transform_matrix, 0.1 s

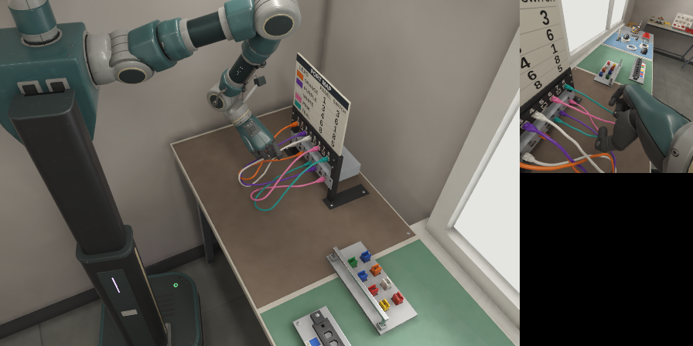R 53 -504 1037, 16 -41 -90, -94 -34 -1, 29, tips 16 17 107, 16 77 107, 7 44 74, -10 40 66, -22 39 60. Base. Camera -835 -304 1908, 67 -12 -73, -18 -98 0
matrix: 0.301 -0.941 0.156 0.053 -0.848 -0.339 -0.407 -0.504 0.436 -0.010 -0.900 1.037; gripper: 0.029; thumb: 0.016 0.017 0.107; index: 0.016 0.077 0.107; middle: 0.007 0.044 0.074; ring: -0.010 0.040 0.066; little: -0.022 0.039 0.060
base: 0.000 0.000 0.000

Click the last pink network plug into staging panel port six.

matrix: 0.302 -0.941 0.154 0.052 -0.850 -0.339 -0.403 -0.500 0.431 -0.010 -0.902 1.039; ring: -0.010 0.040 0.065
